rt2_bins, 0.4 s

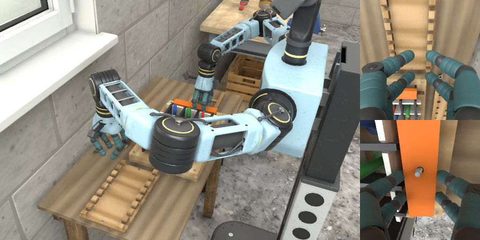R 355 -181 37, 0 15 -99, 0 -99 -15, 41, tips 19 -28 130, 19 30 131, -19 30 131, -19 -27 131. L 483 289 140, 0 0 -100, 100 0 0, 15, tips 19 15 131, 19 -16 131, -19 -16 131, -19 16 131. Base. Camera 38 969 836, 27 -76 -59, -93 -36 4

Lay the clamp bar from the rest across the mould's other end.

0 128 128 128 128 128 128 139 128 125 128 128 129 128 128 129 128 128 125 128 128 128 128 128 128 128 218 128 128 128 128 128 128 128 128 128 128 128 128 128 128 128
